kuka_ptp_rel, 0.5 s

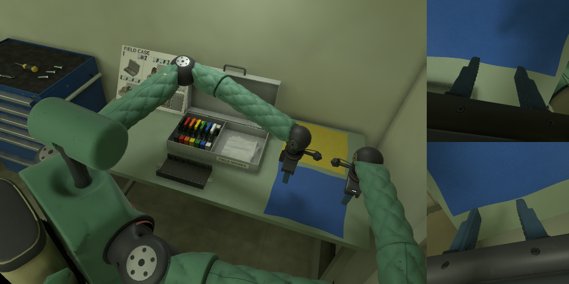R joints 114 64 -114 100 -82 82 105, 782 -472 957, 6 3 -100, 95 32 7, 51. L joints 107 2 -103 89 104 -78 12, 711 -260 957, 6 1 -100, -95 -32 -6, 50. Torso joints 564. Base. Camera -61 -563 1835, 54 50 -68, 70 -71 3

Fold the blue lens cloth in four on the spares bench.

R: PTP_REL {A1 -4.92, A2 -4.73, A3 -1.35, A4 -6.36, A5 -0.04, A6 -2.28, A7 -6.18}
L: PTP_REL {A1 -3.64, A2 1.52, A3 -2.35, A4 0.19, A5 -0.87, A6 2.53, A7 2.56}
